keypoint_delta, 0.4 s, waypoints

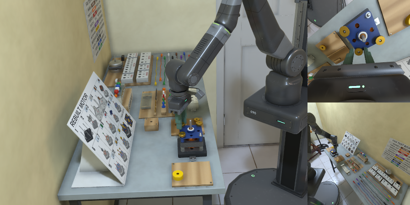R 43 728 1160, 1 100 0, -48 0 -88, 32. Base. Camera 826, -4 47 88, 100 9 0

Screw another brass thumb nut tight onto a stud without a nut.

R501500500466501483532500515 B500500500
